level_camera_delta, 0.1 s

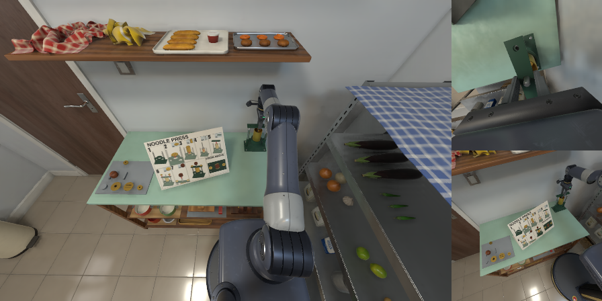R 211 639 707, 1 100 1, 1 -1 100, 32. Base. Head 0 52. Camera 849, 0 79 62, 100 0 0

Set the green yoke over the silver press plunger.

R501504499500500500468 B500500500
